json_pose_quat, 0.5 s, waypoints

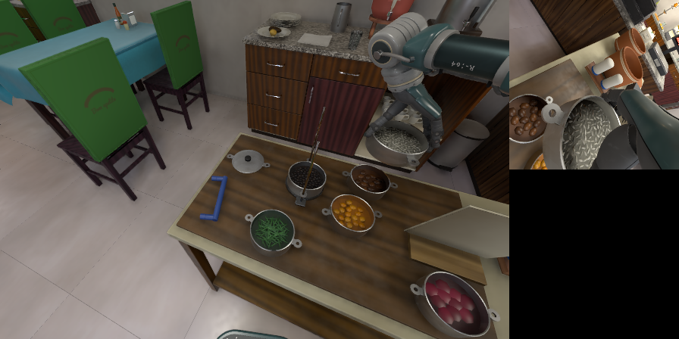R 563 -294 264, -23 8 -97, -4 -100 -7, 96, tips 16 -24 118, 21 112 120, 4 111 124, -12 106 122, -28 104 102. Base. Head 7 49. Camera 132 5 602, 65 8 -75, 12 -99 0
{"arm": {"position": [0.563, -0.294, 0.264], "rotation": [0.038, -0.992, 0.015, 0.117], "gripper": 0.096, "thumb": [0.016, -0.024, 0.118], "index": [0.021, 0.112, 0.120], "middle": [0.004, 0.111, 0.124], "ring": [-0.012, 0.106, 0.122], "little": [-0.028, 0.104, 0.102]}, "base": [0.000, 0.000, 0.000], "head": [0.119, 0.849]}

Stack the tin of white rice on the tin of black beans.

{"arm": {"position": [0.586, -0.181, 0.320], "rotation": [0.053, -0.984, 0.128, 0.113], "thumb": [0.011, 0.002, 0.124], "index": [0.020, 0.089, 0.126], "middle": [0.005, 0.091, 0.126], "ring": [-0.011, 0.099, 0.123]}}
